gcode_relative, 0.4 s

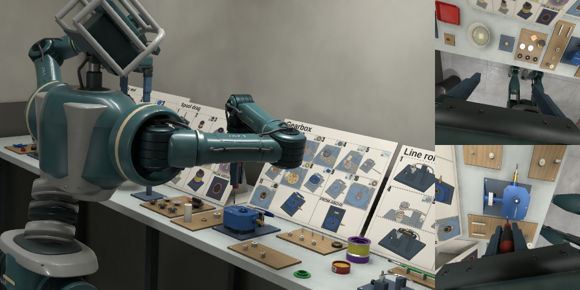R 441 -70 936, 0 0 -100, -92 -38 0, 20. L 330 276 1131, 0 0 -100, 0 -100 0, 110. Base. Camera -811 -1435 1416, 64 74 -20, 76 -64 5

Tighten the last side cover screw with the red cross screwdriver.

T1 G91 G1 X0.5 Y-0.1 Z-0.2 A0.0 B-0.1 C49.4 S0.4
